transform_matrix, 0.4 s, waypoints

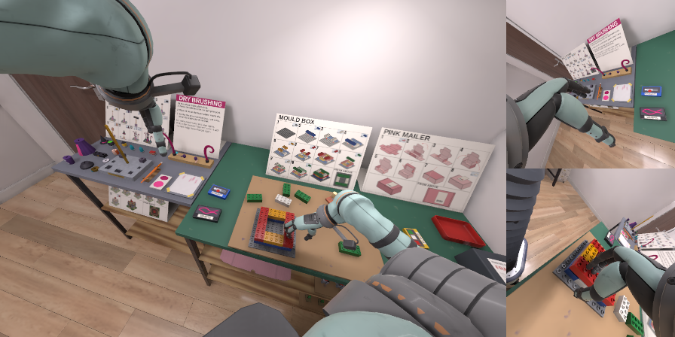R 251 -331 72, 0 0 -100, 67 74 0, 41, tips 13 12 105, 17 66 106, 3 66 105. L 474 -44 397, 0 0 -100, -100 0 0, 81, tips 13 10 103, 18 -89 104, 3 -90 105. Base. Camera 119 -47 597, 62 -41 -67, -52 -85 5
right matrix: -0.742 0.671 0.002 0.251 0.671 0.742 0.001 -0.331 -0.001 0.002 -1.000 0.072; gripper: 0.041; thumb: 0.013 0.012 0.105; index: 0.017 0.066 0.106; middle: 0.003 0.066 0.105
left matrix: 0.000 -1.000 0.000 0.474 -1.000 0.000 0.001 -0.044 -0.001 0.000 -1.000 0.397; gripper: 0.081; thumb: 0.013 0.010 0.103; index: 0.018 -0.089 0.104; middle: 0.003 -0.090 0.105
base: 0.000 0.000 0.000

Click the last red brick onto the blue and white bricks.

right matrix: -0.742 0.670 -0.001 0.251 0.670 0.742 0.000 -0.331 0.001 0.000 -1.000 0.052; gripper: 0.042; thumb: 0.012 0.012 0.105; index: 0.017 0.067 0.106; middle: 0.003 0.067 0.105
left matrix: 0.000 -1.000 0.000 0.475 -1.000 0.000 0.001 -0.043 -0.001 0.000 -1.000 0.397
